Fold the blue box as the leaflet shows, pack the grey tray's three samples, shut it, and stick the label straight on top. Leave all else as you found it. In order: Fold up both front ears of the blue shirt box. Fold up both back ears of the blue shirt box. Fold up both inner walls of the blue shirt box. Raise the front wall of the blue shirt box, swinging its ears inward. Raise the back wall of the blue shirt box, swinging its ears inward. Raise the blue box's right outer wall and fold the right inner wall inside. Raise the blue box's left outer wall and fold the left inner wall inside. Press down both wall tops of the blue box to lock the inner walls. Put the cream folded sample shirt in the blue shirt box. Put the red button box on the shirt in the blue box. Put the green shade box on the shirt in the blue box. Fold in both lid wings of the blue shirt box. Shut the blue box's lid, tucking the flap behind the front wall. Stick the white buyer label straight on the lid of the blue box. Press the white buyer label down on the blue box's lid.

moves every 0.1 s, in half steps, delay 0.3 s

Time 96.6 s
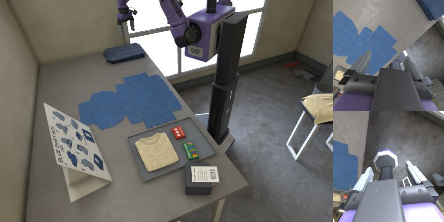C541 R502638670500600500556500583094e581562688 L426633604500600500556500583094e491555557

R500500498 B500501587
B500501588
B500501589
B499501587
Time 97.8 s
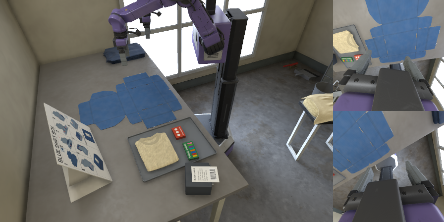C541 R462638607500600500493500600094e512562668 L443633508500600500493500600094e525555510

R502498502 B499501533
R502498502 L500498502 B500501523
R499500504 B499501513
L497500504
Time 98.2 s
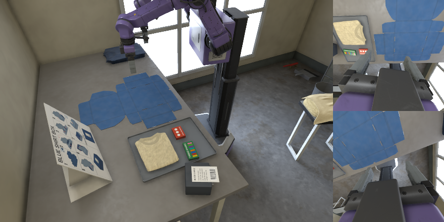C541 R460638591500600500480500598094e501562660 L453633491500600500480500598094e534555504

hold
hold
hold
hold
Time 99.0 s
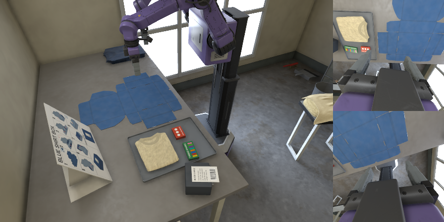C541 R459638588500600500477500597094e500562659 L456633488500600500477500597094e535555504

L552608515507502471500e473534441
L574642520508504463500e468548424
L597662528509508457500e464566407
L615670539509512455500e465584393
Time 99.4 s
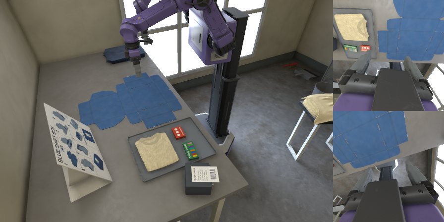C541 R459638588500600500477500597094e500562659 L459640489507600501477500597094e533557499

L628668549509516457500e473604382
L635658556510518465500e484620376
L630642560510516477500e502634375
L620622558510512489500e524642378
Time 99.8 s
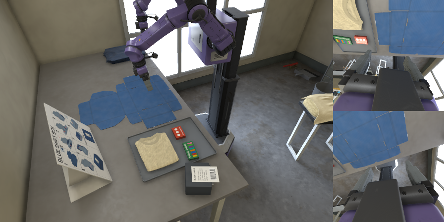C541 R459638588500600500477500597094e500562659 L478670495534594505483501599094e527570482

L603602551508506503500e547644388
L582582542506500515500e572642396
L560564528502490527500e587630415
L540546513499482534500e605612426
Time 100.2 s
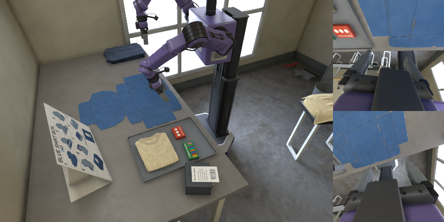C541 R459638588500600500477500597094e500562659 L497691504544589507491497600094e529593462

L523532494494474539500e611594441
Re502498500 L511518480489470541500e615572456
L503508466488468539500e606550471
L500500462486470534500e597534479
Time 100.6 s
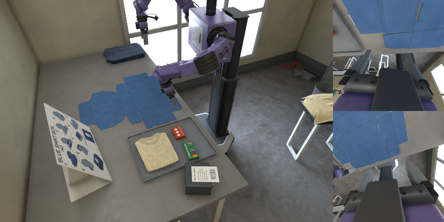C541 R459638588500600500477500597094e500562659 L507702509531595509486495599094e545613449

L500496462487474528500e579522488
L499496467489480520500e558514493
L500496478492486513500
hold
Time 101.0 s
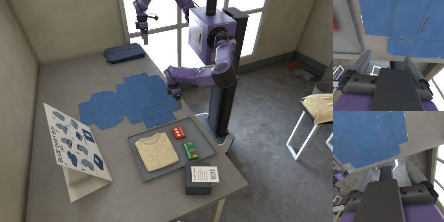C541 R459638588500600500477500597094e500562658 L508703503508600506469497595094e562621445

hold
hold
hold
R500502500
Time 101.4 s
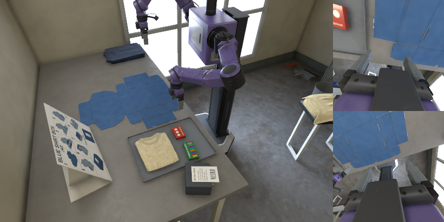C541 R459638588500600500477500597094e500562658 L508702500500600502462498592094e567621444

R500512500500496498500e489512504
R500526502501494496500e478524511
R499544504499490496500e465540519
R499560506499486494500e453554525
R499576508497484493500e447570530
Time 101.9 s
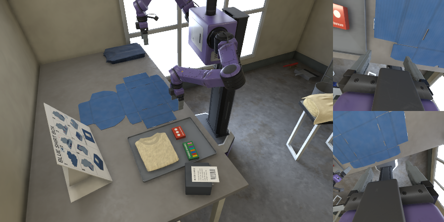C541 R459640588501600500475500597094e498563659 L508702500500600502462498592094e566621444

R500588510497482493500e444586535
R500598514495484493500e447602542
R501606518493484495500e454614547
R500610526492488497500e465620553
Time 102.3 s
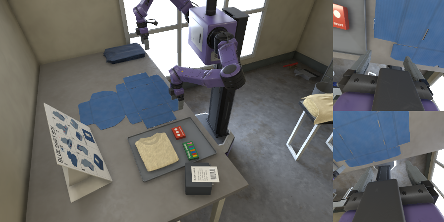C541 R459652589505600499467502594094e490574663 L508702500500600502462498592094e566621444

R501612533492490499500e479624557
R501612541494494501500e492622560
R500610549495498503500e508618562
R501606557e521606560
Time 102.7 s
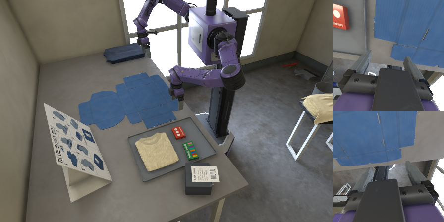C541 R459670593507600496459507591094e483593671 L508702500500600502462498592094e567621444

R502598563499504506500e531596558
R506588566503504507500e536578550 Le500500500
R506576564505506507500e539562547
R507562560507506507500e536546538
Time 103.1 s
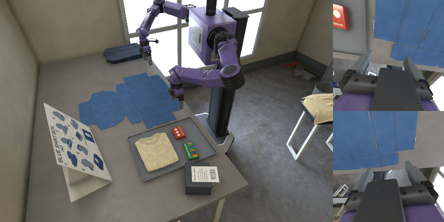C541 R459688602506600494459508591094e485612681 L508702500500600502462498592094e567621444

R506548550e532536529
R506534539505504505500e525528520
R504522525
hold
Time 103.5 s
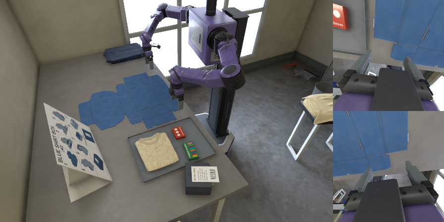C541 R460700612502600497462504592094e491622688 L508702500500600502462498592094e567622444

hold
R500500500
hold
hold
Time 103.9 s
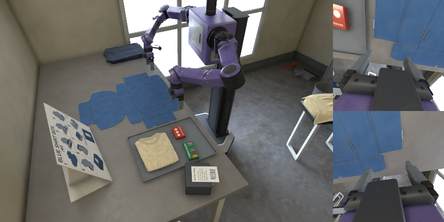C541 R461702615501600498462502593094e494624690 L508702500500600502462498592094e566621444

R500514500500500500460 L500514500500500502460
R500530500500500500460 L500530500500500502460
R500552500500500500460 L500552500500500500460
R500562500500500500460 L500562500500500500460
R500568500500500500460 L500568500500500500460
R502566498500500500476 L502566500500500500475
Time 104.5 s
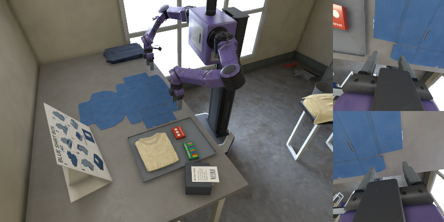C541 R461705615501600498462502593054e493625689 L508705500499600501462498592054e565622444

R502554498 L500554502
R503540494 L499540506
R504522490 L496522510
R506510487 L496510513
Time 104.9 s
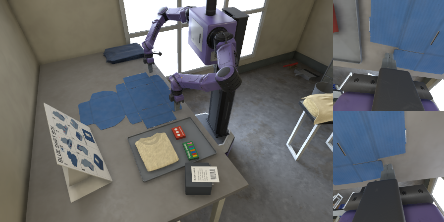C541 R461716615501600498462502593000e491628686 L508716500500600501462499592000e561625445

R507504485e495512491 L493504517
R507504483 L493504519
R504504487 L493504515
L494504511
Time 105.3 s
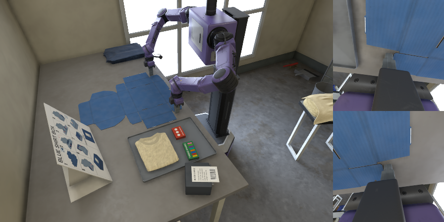C541 R461720614500600499462501593000e490630685 L508720501499600501462499592000e558626446

hold
hold
R502494490488500496500 L494494511513500506500
R502484488479500493500 L494484511523500510500
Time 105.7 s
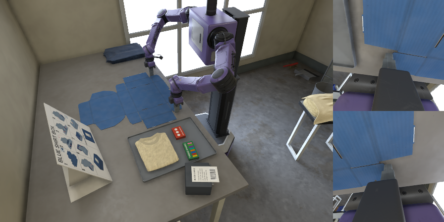C541 R462720613500600500462500593000e490630684 L507720502500600500462500592000e557626446

R504472487468500487500 L494472513532500513500
R508462485462498484500 L495462515538500514500
R511458482458498483500 L495456519542500517500
R512456478458500483500 L492456523542500517500
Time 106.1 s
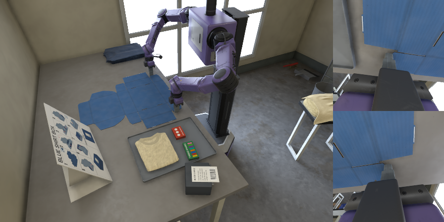C541 R461718613503600492463509592000e492629687 L507718502497600508462491592000e562625445

R513458472460500485500 L490456527538500516500
R510462473468500487500 L490460527532500513500
R503482494487500496500 L497480506513500506500
R493508519510500504500 L509506481490500496500
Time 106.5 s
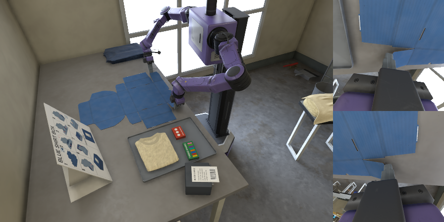C541 R462711611512595470464532588000e498627693 L506711504488595529464468588000e574622444

R486538534534500514500 L516538464468500485500
R484554536548500518500e470516473 L516554464453500480500
R491556521550500518500 L507556479451500480500e410526504
R497548504542500517500 L499546496458500485500e407528509
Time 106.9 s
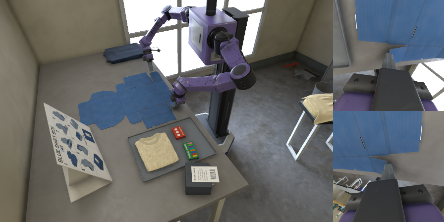C541 R462711613512595471464532588000e498626693 L507711502488595529464468588000e576622444

R504530487526500512500 L492528513473500490500e428524509
R510512477509500506500 L492512523490500496500
R510488477483500493500 L492490525515500507500
R511468480462500484500 L495470521538500516500
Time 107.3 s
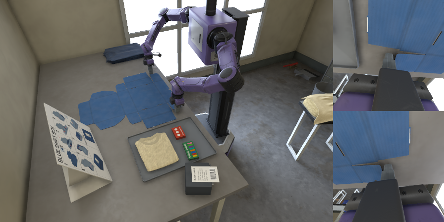C541 R461719614502600495462505592000e492630687 L507719500498600505462495592000e562626445

R512452476445500477500 L492452525555500523500
R515444468441500478500 L489442533559500524500
R517442456454500484500 L481438543545500520500
R521444443471500489500 L475442555526500512500
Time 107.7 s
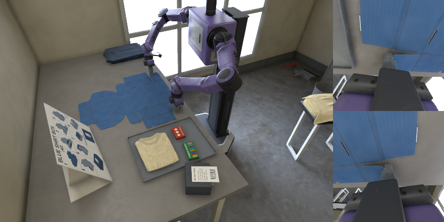C541 R462716611509598481463521590000e494629690 L507716504493598519463479590000e568625445

R526452429 L469452568511500506500
R529462422498500498500e472506475 L467464578
R534476416508500503500 L464476583492500497500
R534488414517500509500 L466488588483500493500
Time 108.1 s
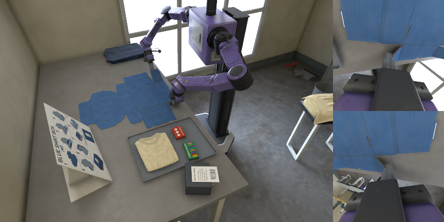C541 R466706603516591461465542584000e497627692 L503706512484591538466459584000e573623444

R534504412524500512500 L464504587473500490500e351520533
R534522414530500513500 L466522586469500489500e341524553
R531542424532500513500 L467540576467500489500e347528568
R524556437534500514500 L474554563467500489500
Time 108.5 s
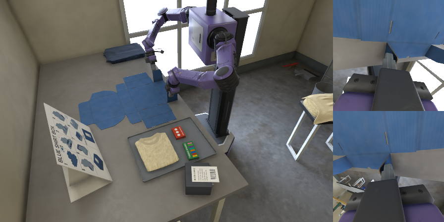C541 R472703589513594468464534587000e488628683 L497704526488594531464466587000e553625447

R519566457536500514500 L482566546464500486500
R513566470536500516500e461518388 L489566531464500486500
R507548485526500512500e478516422 L495548517471500489500
R503520494e492510464 L499520506487500496500
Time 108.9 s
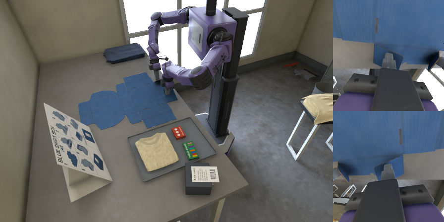C541 R476712577505599488462513592000e477631664 L492712537495599512463487592000e529629459

R502500500500500500510 L502500500500500500500
R504502499500500500505
hold
R498502500500500500500 L498500500
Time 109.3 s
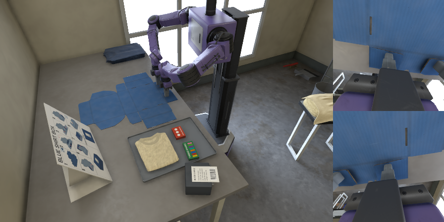C541 R477717576501600497462503592006e474632656 L492717539499600503462497593000e521630466

R498500500
hold
hold
R497474506494500497500 L501474494508500503500
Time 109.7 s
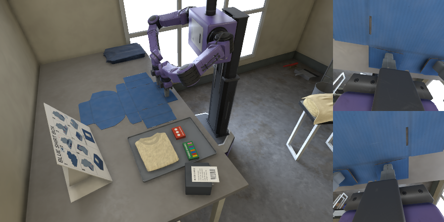C541 R477717575501600498462503592000e474632655 L492717539499600502463498593000e521630466

R494448513488500496500 L504448488513500506500
R487422530488500496500e516464563 L511422471e553462446
R483412544494500497500e518456566 L519412458e557454450
R479402553508500501500e514446551 L523402447492500497500e547444457
R479402553517500505500e507436532 L523402445483500493500e531438473
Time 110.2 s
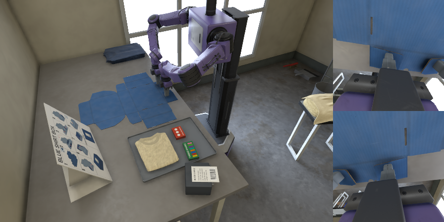C541 R476712577502600494462506592000e475629661 L492712538497600506463493592000e526627461

R484426538517500507500 L517426460
R491460521 L507460479489500494500
hold
L500498498498500498500
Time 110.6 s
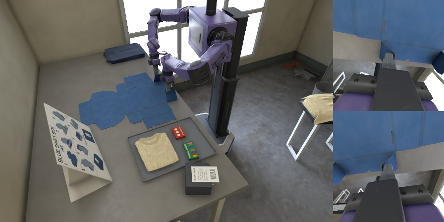C541 R473696585501600497462503592000e477619668 L496696530498600503462496593000e533618455

L500500500
hold
hold
R493498507 L497498493
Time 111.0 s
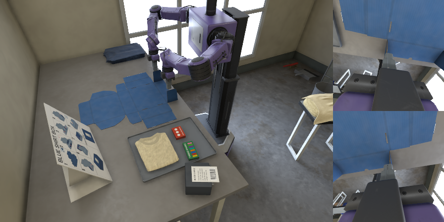C541 R472693587500600500462500592000e477618668 L496693528500600500462500593000e532616455

R453486539 L487488457
R405478576e533494560 L470478412
R358492588e532504554 L448492368
R333520580e513518520 L428520346
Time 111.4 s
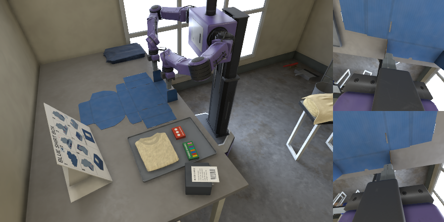C541 R472693587500600500462499592000e478618669 L496693528500600500462500593000e533616455

R321550556498500500500e491530482 L406550341502500500500
R314566535e472540447 L389568346
R318574511498500500500e461548415 L376574364
R329574491e456550383 L373574386500500502500e439534527
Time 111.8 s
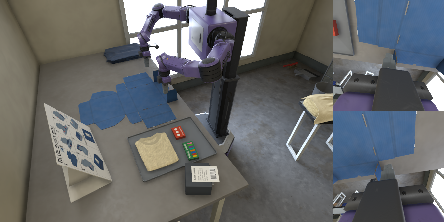C541 R449692600500600500462500593000e481620675 L487692507500600501462499593000e545617449

R352574474e461552366 L378572415e427540539
R372570465e471554352 L385568437e424542546
R401564464 L406564456e429540549
R430562470 L430562472e442538545
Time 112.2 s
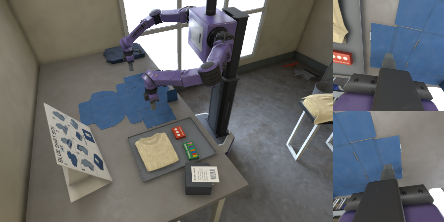C541 R419704602502600499462502593000e474628658 L467704484500600502462498593000e538622452

R461556479 L457556489
R484546485 L478546500
R496530489 L488530512
R501516494500500502500 L491516519
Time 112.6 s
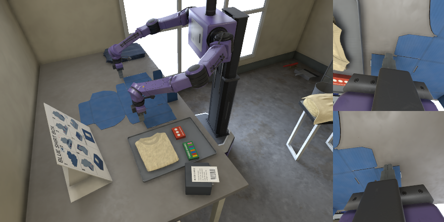C541 R403715597502600499462502593000e472636635 L452715476500600502462498593000e528629460

L490506527
R500504498 L489504533
R499504496 L486504534
R502504490 L487504530
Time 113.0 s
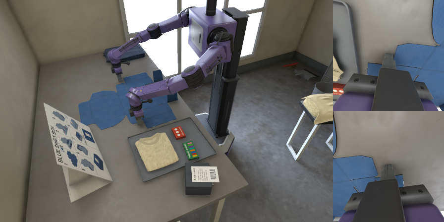C541 R402720596501600499462501592000e473638630 L450720477499600501462499593000e525630462

R502504486 L488504526
R505504481 L490504525
R505504483 L493504519
hold
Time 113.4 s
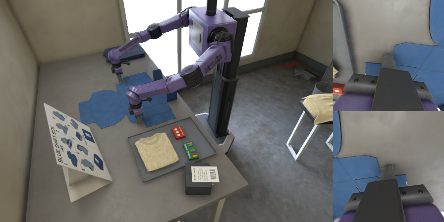C541 R402720596500600499462501593001e473638630 L449720481499600501462499593000e523630464

L496504513
hold
hold
R502494488488500496500 L496494513512500504500
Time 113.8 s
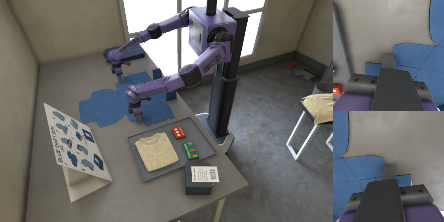C541 R402720594500600500462500593000e473638629 L448720483499600500462499593000e522630465

R502482488479500491500 L496484513521500507500e526504480
R504470487468500487500 L493472515532500513500e537506470
R507462483462498486500 L495462517538500516500
R509460479458498485500 L495458519542500517500
R510460475458498483500 L492458523542500517500
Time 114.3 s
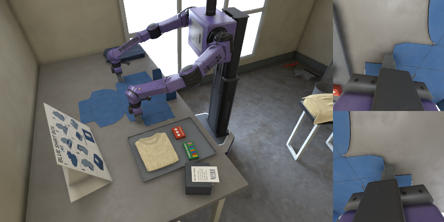C541 R402718594504600492463509592000e473637632 L447718483497600508462491592000e525631462

R511460471462500484500 L489456529538500514500
R511464471470500487500 L490462527530500513500
R501482492488500496500 L499480506512500504500
R491508517510498504500 L509508481491500494500
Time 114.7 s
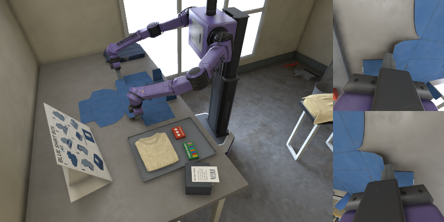C541 R403711593512595470464532588000e473637635 L447711485487595530464467587000e532631457

R484538534532498513500 L514538466468500485500e480498513
R486554536547500520500 L514554464453500480500e461502526
R493556519547500520500 L509556481451500480500
R499548504542500517500 L500546498458500485500
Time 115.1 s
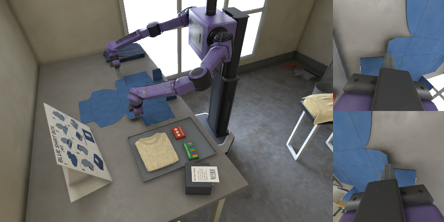C541 R402710594512595471464531588000e472636635 L448710483488595529464468588000e533630457

R504530487525500510500 L493530515473500492500
R510512475510500504500 L490514523490500496500
R510488475485500493500 L492490523515500507500
R509468479462500486500 L495468521538500514500
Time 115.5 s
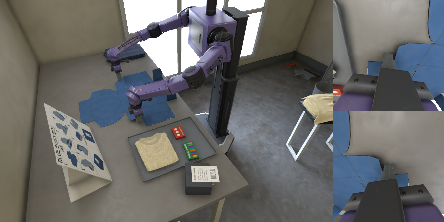C541 R402719595502600496462504592000e473637630 L448719482498600504462495592000e525631463

R510452475445500479500 L492452527555500523500
R513446468441500476500 L488444535559500524500e554514464
R520444455454500482500e498504524 L480440545545500520500
R523446443473498490500e499498528 L475444557
